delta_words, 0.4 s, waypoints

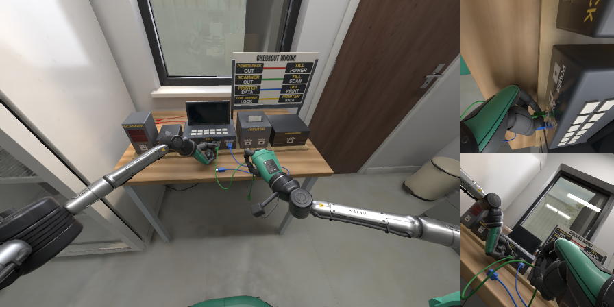R 65 381 382, -34 64 69, -28 -77 57, 0, tips 18 39 107, 20 51 108, 7 45 63, -10 43 56, -22 42 51. L -61 442 526, 73 11 68, 1 -99 15, 0, tips 14 -38 124, 16 -57 125, 6 -45 63, -10 -43 55, -22 -42 51. Base. Head -6 34. Camera 1293, 1 67 74, 100 -1 0

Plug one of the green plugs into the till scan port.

R down 1 away 1 tipaway 0t501510494i501490493m500500500r500500500l500500500 L up 1 away 7 tipaway 0t507478491i505526487r500501500l501500500 B500500500
